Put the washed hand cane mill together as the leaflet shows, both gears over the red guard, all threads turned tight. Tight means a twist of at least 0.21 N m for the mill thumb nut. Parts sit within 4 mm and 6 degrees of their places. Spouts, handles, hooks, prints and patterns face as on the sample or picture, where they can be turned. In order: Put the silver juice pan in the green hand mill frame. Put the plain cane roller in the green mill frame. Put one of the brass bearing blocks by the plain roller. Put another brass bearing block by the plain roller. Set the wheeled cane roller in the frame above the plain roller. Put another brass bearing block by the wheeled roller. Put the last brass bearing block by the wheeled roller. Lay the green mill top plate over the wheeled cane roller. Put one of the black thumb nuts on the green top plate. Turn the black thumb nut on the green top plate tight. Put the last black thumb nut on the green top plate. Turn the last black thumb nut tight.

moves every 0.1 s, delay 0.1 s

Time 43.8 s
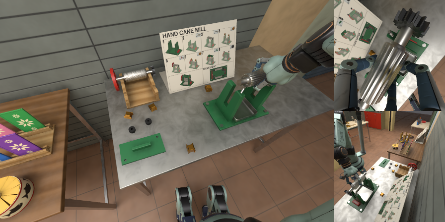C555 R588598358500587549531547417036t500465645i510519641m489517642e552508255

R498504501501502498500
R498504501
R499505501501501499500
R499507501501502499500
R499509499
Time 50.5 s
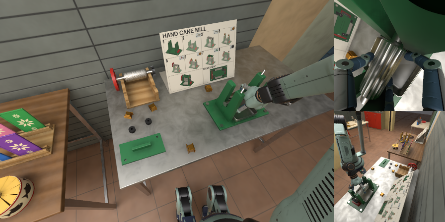C555 R588630357505586550529547416076t500453646i540523646m460523646e558513270

hold
hold
hold
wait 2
R500501501
hold
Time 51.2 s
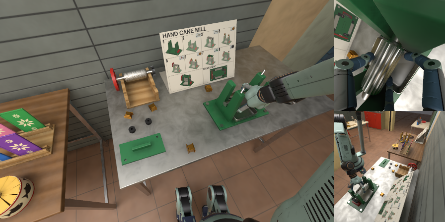C555 R588630357505587550529547416077t500453646i540523646m460523646e558513270

hold
R500498500
R500487500
R500473500
R500459500
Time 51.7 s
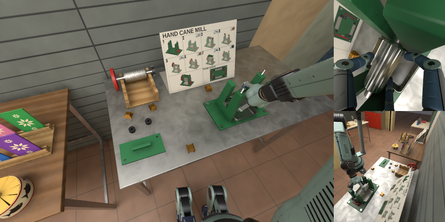C555 R588624357505587550529547416078t500453646i540523646m460526646e557512267

R500449500
R500446500m500495500
R500444499
R500449499
R500452500
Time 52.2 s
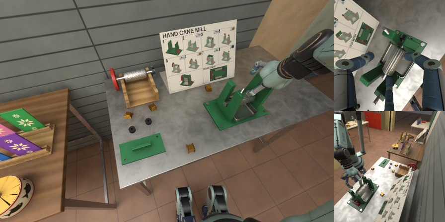C555 R588596357505586550529547416077t500453646i540523646m459523646e551507253

R500463500
R500474500
R500486501
hold
hold
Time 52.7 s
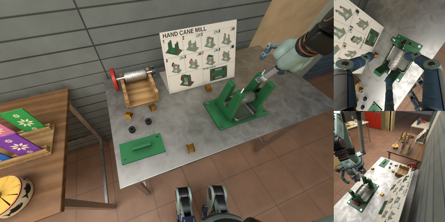C555 R588583357505587550529547416077t500453646i540523646m459523646e550506249

hold
Ri501500500m500501500
Rt500495502i505503502m496503502
Rt500484503i515509503m486509503
Rt500474501i524514501m476514501
Rt500472498i524514498m476514498
Ri516509497m484509497
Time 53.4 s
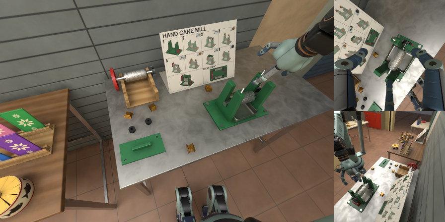C555 R588584357505587550529547416130t500427648i563536649m437536649e550506249

hold
Rt500497499m497502499
hold
hold
R489496496500497498500t500506500i495497500m505497500
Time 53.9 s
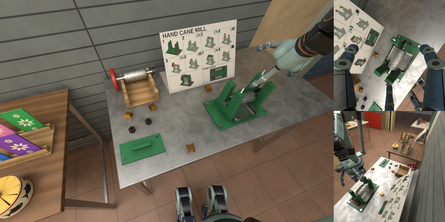C555 R588584357505587550529547416142t500418646i570540647m429541646e550506249

R477494493499492496500t500514500i489494500m511494500
R469499490497484491500i490494500m510494500
R467507490495476487500t500509500i490494500m509494500
R470509491495472485500t500506500i490494500m510494500
R474509492495470485500t500505500i490494500m510494500
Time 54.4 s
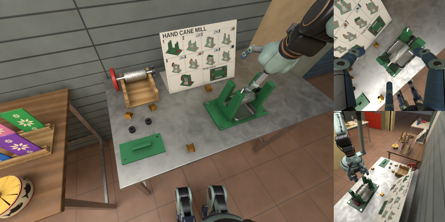C555 R573584352505588547563534430113t500434647i555532647m444532647e548505242

R477509493495470486500t500505500i490494500m510495500
R478510493495470486500t500506500i490494500m510494500
R479510494495470487500t500508500i490494500m510494500
R479509494495470487500t500509500i490494496m510494498
R479509494495470487500t500509500i490494492m510494493
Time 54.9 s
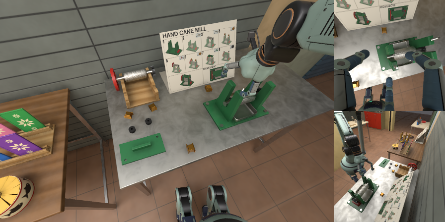C555 R561590348504591541597507475081t500445647i539522646m460523646e549505240

R478510494495469488500t500509500i489494487m510494489
R478510495495470489500t500509499i496498494m507496491
R478510496495470488500t500512492i496498494m504498494
R478510497495469488500t500512489m503499496
R477510497495468489500t500510489i499500499m500500499
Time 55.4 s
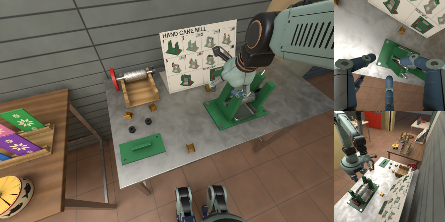C555 R549595345504594534593484534052t500463639i528516633m472516634e551505242

R477510498495469490500t500509497i493496496m508496495
R477510499496468490500t500498503i500500499m500500499
R478510500496469491500t500499500
R477510499495468491500t500500496
R477509500495468492500
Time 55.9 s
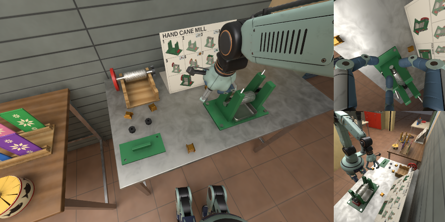C555 R536601344503596528552475581048t500467635i527516632m473516632e551506248

R478509501496468492500
R478510502496468492500
R477510503496468492500
R477510504496468493500
R478509503496468494500
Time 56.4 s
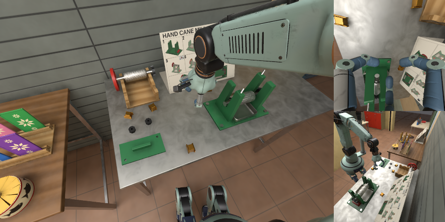C555 R524606345502598522493478597048t500468633i528516632m472516632e548508256

R478509504496467494500
R477510505496467494500
R477510506496467495500
R478509506496467495500
R478509506496467495500
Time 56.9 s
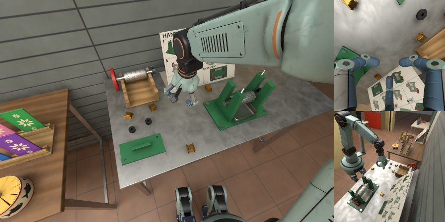C555 R512611347502599515435489575048t500468633i528516632m472516632e544511266

R477509507496466496500
R478509507496467497500
R478509507496467497500
R478510507497467497500
R478510508497467498500
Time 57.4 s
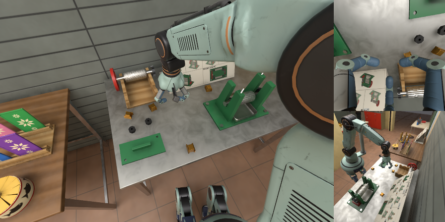C555 R499616351501600508403499523048t500468633i528516632m472516632e537517276

R478510508496466498500
R478511507496466499500
R475513508497467499500
R473515509497469500500
R472520509498476500500
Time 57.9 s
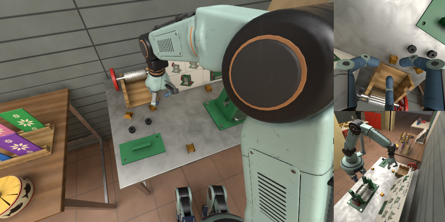C555 R486623355500600501408501461048t500468633i528516632m472516632e528526286

R474522509499484500500
R484520506500491500500
R493517502
R498510500500500501500
R500504500
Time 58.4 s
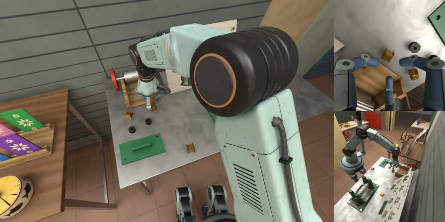C555 R478633357500600500415500447048t500468633i528516632m472516632e522533292

hold
hold
hold
R500508500
R501516501
R501520501
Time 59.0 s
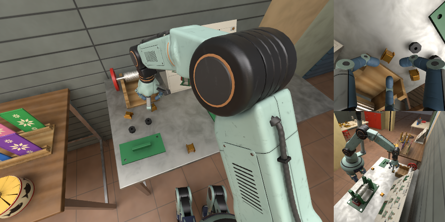C555 R478635357500600500415500447048t500468633i528516632m472516632e522534293

R501520500
R500517500
R500512500
R500507500
hold
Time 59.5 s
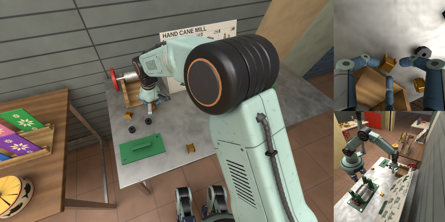C555 R479644358500600500415500447048t500468633i528516632m472516632e521537295

hold
Rt500504500i496497500m504497500
hold
Rm504497500
Rt500506500i496498500m504498500
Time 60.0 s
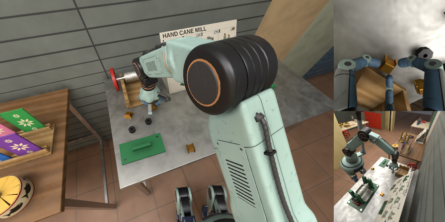C555 R479644358500600500415500447040t500472633i524513632m476514632e521537295

Rt500506500i496498501m504498500
Rt500502500i496498500m504498500
Rt500501498i497498498m503498498
Rt500502498i496497497m505497497
hold
Ri497498498m504498498
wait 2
R501489500
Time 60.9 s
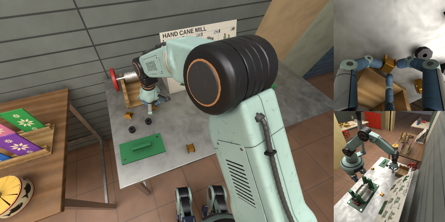C555 R479644358500600500415500447034t500475632i522512632m478513632e521537295

R504476500
R516468499500501500500t500504498i495498498m505497498
R529466498t500504499i496498499m504498499
R536469497500502500500t500503501i499499502m501499502
R526482498t500502502i499499503m502499503
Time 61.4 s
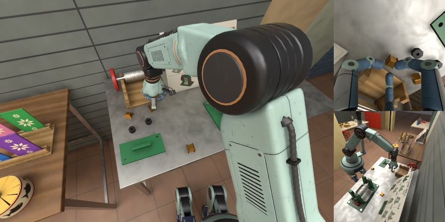C555 R487630357499600500414500448023t500479631i517510630m484509630e529527288

Rt500503501i498499502m502499502
Rt500504501i496498501m504498501
R499500500t500504500i496498500m504497500
Rt500504500i496498500m504497500
R500500500t500504500i496497500m505497500
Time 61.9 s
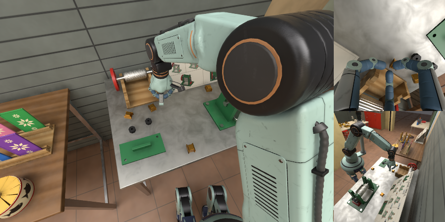C555 R492627357500600500414500449014t500484633i513508633m488507633e530526288

Rt500504500i496497500m505498500
Rt500504500i496497500m505498500
Rt500505500i495498500m505497500
Rt500499500i500501500m499500500
R491500500t500485500i513508500m485508500
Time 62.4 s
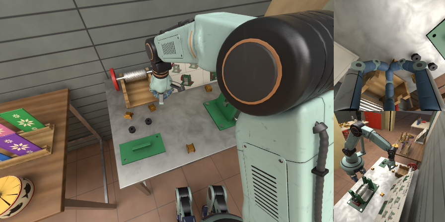C555 R492627357500600500414500449001t500490633i508504633m494504633e530526288

R479500501t500478501i520512500m479512499
R471504501499500500500t500482501i517510500
R469508501499499500500
R478512501
R489514500
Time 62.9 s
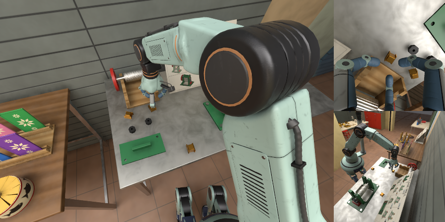C555 R479629357500600499414500448047t500468634i527516633m474515633e523532291

R497510500t500500499
R499505500
hold
hold
R500508500
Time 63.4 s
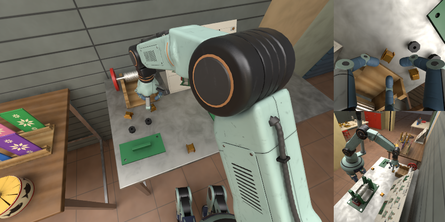C555 R478633357500600499414500448048t500468633i528516633m473516633e522533292

R500517500
R500521501
R500519501
R500516500
R500513499
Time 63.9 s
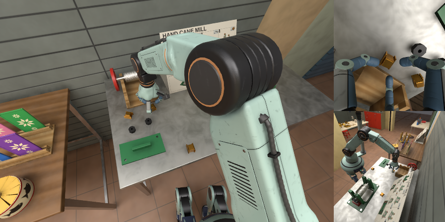C555 R478642357500600499414499448048t500468633i528516633m473516633e521537295

R500507500
hold
hold
Rt500505500i496497500m504498500
hold
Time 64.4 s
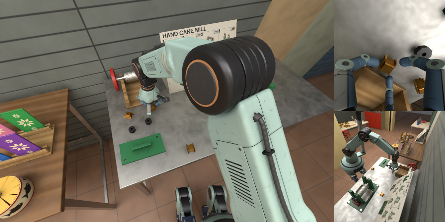C555 R478644357500600499414499448046t500469633i527516633m473515633e520537295

Ri495497500m504497500
Rt500507500i495498500m504497500
Ri495498500m504497500
Rt500500499i499499499m501500499
Rt500503497i494496496m506497496
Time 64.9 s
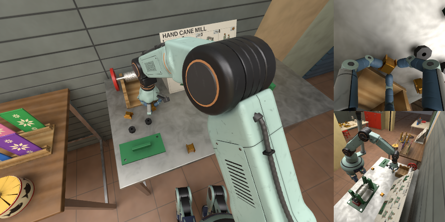C555 R478644357500600499414499448036t500474634i523514634m477513633e520537295

Rt500507495i489493493m511494493
Rt500511494i486492491m514492492
Rt500509496i489493494m510494495
Rt500509495i489493493m511493494
Rt500510495i488492493
Rt500510494m512492493
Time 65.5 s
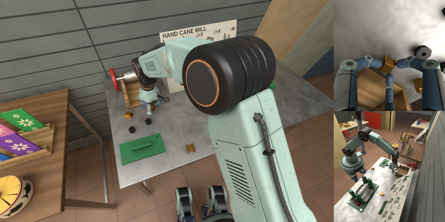C555 R478644357500600499414499448034t500474633i522513632m479512632e520537295

hold
hold
R501489500
R504476500
R516467499500501500500
R530465498
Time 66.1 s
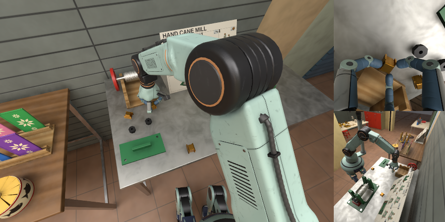C555 R479637357500600499414499449034t500474633i521513632m479512632e524533292

R539467498500502499500
R544470497500503499500
R546473497500503500500
R547474497500504500500i488491492
R547476497500504499500
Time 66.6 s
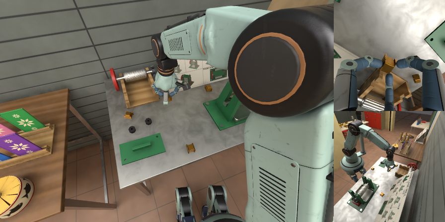C555 R500622356500600500412500452034t500474633i521513632m479512632e534523285

R547476497500503499500
R547476497500503500500
R547475497500503500500
R547476497500503499500
R547476497500504499500
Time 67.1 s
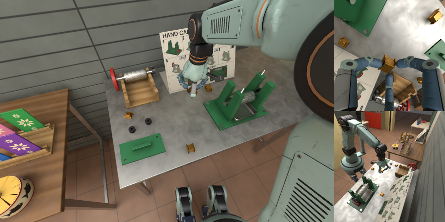C555 R528608354499600500409499459034t500474633i522513632m479512632e546514273

R547476497500504499500
R547476497500503499500
R546477497499503499500
R546478497499503499500
R541484498
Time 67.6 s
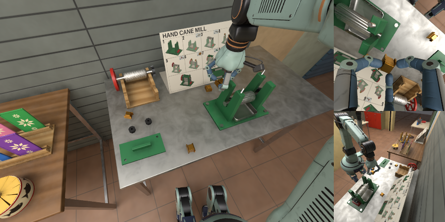C555 R554595353500600500406500465034t500474633i522513632m479512632e551512268

R532491499
R520502499t500511494i489490493
R508509500
R501508500
R500504500
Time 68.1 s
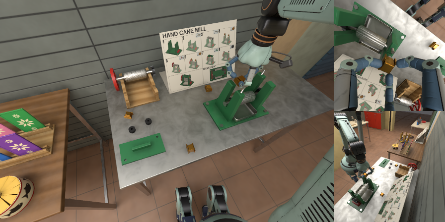C555 R566594352500600500406500465034t500474633i522512632m479512632e553512268

hold
hold
hold
R500503501499502500500
R500507502498503500500
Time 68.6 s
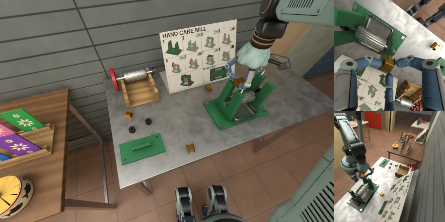C555 R566595352500600499406500466034t500474633i523511633m479512632e553512269

R499509502
R499510501499501501500
R500511500500501501500
R501513500
R500518500
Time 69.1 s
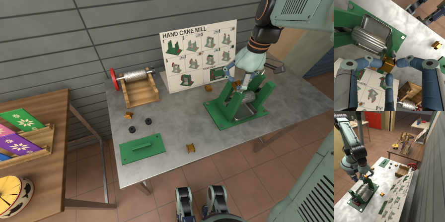C555 R566601353499600498405499469034t500474633i523511633m479512632e554514272

R500523500t500511493i487492492m511492493
R500528500
R500531500
R500526500
R500519500
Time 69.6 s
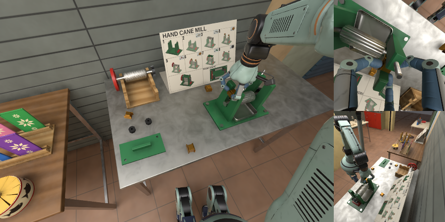C555 R566615353499600497405498469034t500474633i522512633m479512632e554516277

R500512500
R500509500
R500505500
hold
hold
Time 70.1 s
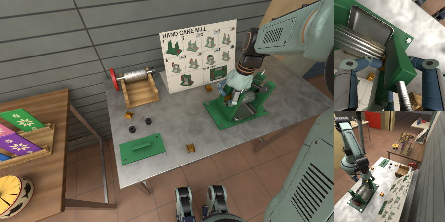C555 R566620353499600498405499469034t500475632i522512633m479512632e554517278

Rt500505497i493496496m506496496
Rt500499500i499500500m501500500
Rt500498500i502501500m498501500
Rt500495500i504502500m496502500
Rt500494500i505503500m494503500
Rt500496500
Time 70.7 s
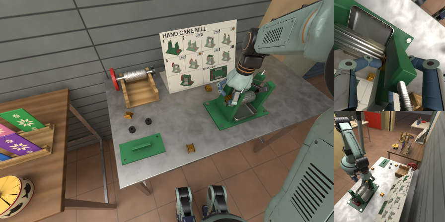C555 R566620353499600497405499469040t500471632i525513633m476513632e554517278

Rt500499500
Ri500501500
hold
hold
R500487500
R500473500t500499500i501500500m499501500
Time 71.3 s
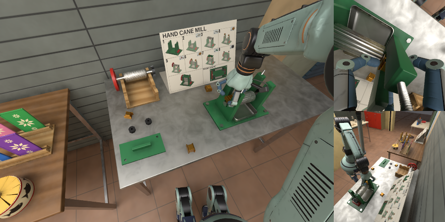C555 R566618353499600497405498469046t500469632i527516633m473515632e554517277

R500460500
R496455499
R480468494
R464486489500501500500
R456503483500502500500
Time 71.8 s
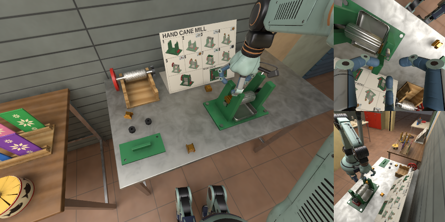C555 R558601351500600498405499469048t500468632i528515633m472516632e552512269

R455514478500502500500
R460518470
R464517463500502501500
R469514458501502501500
R472513456501502500500
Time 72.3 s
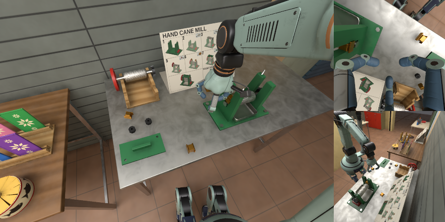C555 R537609333500600499404500473048t500468632i528515633m472516632e549508256

R474514454
R476517454500502501500
R479522458
R482528463500501501500
R486532473499501500500
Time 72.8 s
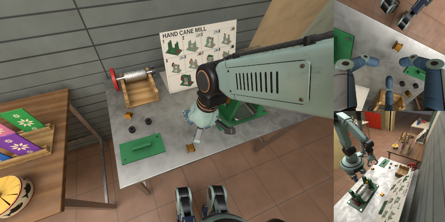C555 R524620310500600501403500475048t500468632i528516633m472516632e553505245

R491533483499501500500
R496527493
R499519498
R500510499
R500503500
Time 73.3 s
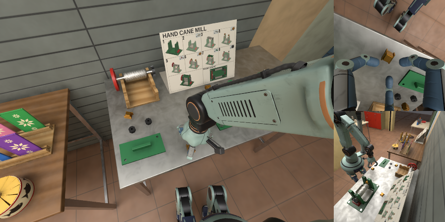C555 R522633305500600500403500476048t500468632i528516633m472516632e550507252

R500501500
hold
hold
hold
R500507501
R499515501
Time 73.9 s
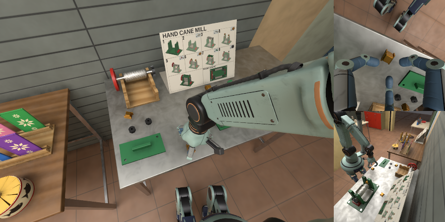C555 R522634305500600500403500476048t500468632i528516633m472516632e549507253

R499519501
R500518501
R501515500
R500512500
hold
